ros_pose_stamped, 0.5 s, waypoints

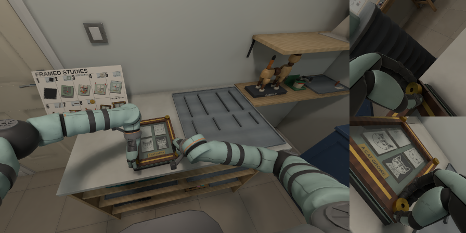R 389 -95 55, -1 1 -100, 98 20 -1, 16, tips 12 25 104, 20 55 105, 5 53 105. L 385 87 55, 0 -2 -100, 100 -6 0, 16, tips 14 -25 104, 20 -54 105, 5 -54 105. Base. Head -12 42. Camera 107 -17 590, 68 -15 -72, -20 -98 1
right_pose: {position: {x: 0.3891, y: -0.0946, z: 0.0551}, orientation: {x: -0.633, y: -0.774, z: -0.001, w: 0.009}}
right_gripper: {position: 0.0160}
right_thumb: {thumb_x: 0.0123, thumb_y: 0.0252, thumb_z: 0.1041}
right_index: {index_x: 0.0202, index_y: 0.0547, index_z: 0.1046}
right_middle: {middle_x: 0.0051, middle_y: 0.0529, middle_z: 0.1051}
left_pose: {position: {x: 0.3849, y: 0.0875, z: 0.0550}, orientation: {x: 0.728, y: 0.686, z: -0.006, w: 0.006}}
left_gripper: {position: 0.0164}
left_thumb: {thumb_x: 0.0137, thumb_y: -0.0249, thumb_z: 0.1044}
left_index: {index_x: 0.0200, index_y: -0.0536, index_z: 0.1050}
left_middle: {middle_x: 0.0048, middle_y: -0.0542, middle_z: 0.1050}
base: {forward: 0.0000, left: 0.0000, turn_left: 0.000}
head: {pan: -0.201, tilt: 0.742}

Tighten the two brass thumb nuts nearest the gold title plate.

right_pose: {position: {x: 0.3885, y: -0.0936, z: 0.0556}, orientation: {x: -0.776, y: -0.631, z: 0.000, w: 0.003}}
right_gripper: {position: 0.0015}
right_thumb: {thumb_x: 0.0157, thumb_y: 0.0434, thumb_z: 0.0977}
right_index: {index_x: 0.0189, index_y: 0.0468, index_z: 0.1026}
right_middle: {middle_x: 0.0048, middle_y: 0.0444, middle_z: 0.1019}
left_pose: {position: {x: 0.3841, y: 0.0867, z: 0.0546}, orientation: {x: 0.851, y: 0.524, z: -0.003, w: 0.001}}
left_gripper: {position: 0.0012}
left_thumb: {thumb_x: 0.0129, thumb_y: -0.0431, thumb_z: 0.0983}
left_index: {index_x: 0.0184, index_y: -0.0445, index_z: 0.1025}
left_middle: {middle_x: 0.0047, middle_y: -0.0458, middle_z: 0.1020}
base: {forward: -0.0002, left: 0.0000, turn_left: 0.000}
